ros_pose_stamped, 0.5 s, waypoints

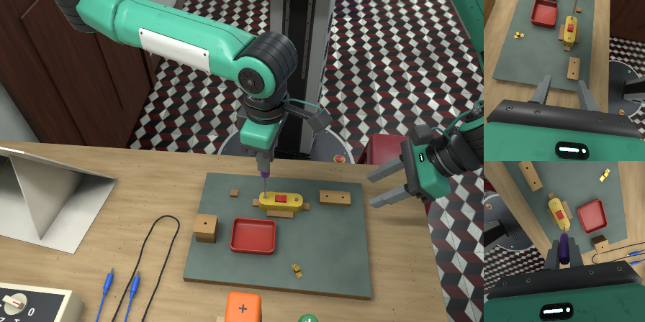R 562 92 163, -1 0 -100, 100 -3 -1, 16. L 519 293 102, 14 -65 -75, -98 -21 0, 48. Camera 993 222 700, -59 -24 -77, -33 94 -4
right_pose: {position: {x: 0.5615, y: 0.0917, z: 0.1626}, orientation: {x: -0.718, y: -0.696, z: 0.002, w: 0.003}}
right_gripper: {position: 0.0159}
left_pose: {position: {x: 0.5187, y: 0.2935, z: 0.1019}, orientation: {x: 0.728, y: -0.587, z: 0.276, w: 0.223}}
left_gripper: {position: 0.0482}

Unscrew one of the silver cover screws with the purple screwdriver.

right_pose: {position: {x: 0.5607, y: 0.0923, z: 0.1614}, orientation: {x: -0.943, y: -0.333, z: 0.000, w: 0.000}}
right_gripper: {position: 0.0003}
left_pose: {position: {x: 0.5187, y: 0.2933, z: 0.1020}, orientation: {x: 0.728, y: -0.587, z: 0.276, w: 0.223}}
